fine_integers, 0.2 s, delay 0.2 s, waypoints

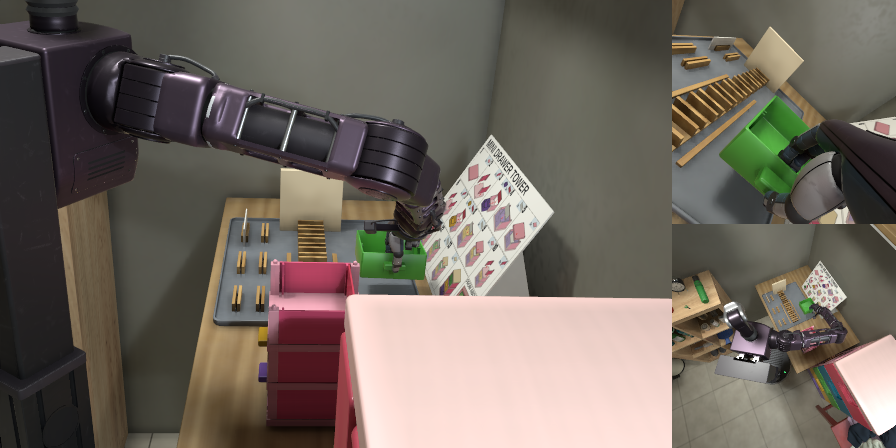R 475 -334 908, 10 7 -99, 81 57 12, 17, tips 13 24 104, 20 54 106, 5 54 106, -8 35 48, -18 34 44. Base. Camera -608 -846 1525, 78 46 -42, 53 -85 5
47539,-33438,90755,14148,27375,1631,1665,1261,2449,10393,1984,5380,10550,547,5367,10599,-826,3451,4776,-1787,3374,4365,0,0,0

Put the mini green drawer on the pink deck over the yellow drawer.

47555,-33529,90754,14220,27236,1701,204,1361,3564,10087,1882,4662,10335,506,4638,10314,-839,3464,4742,-1753,3379,4367,3,403,25
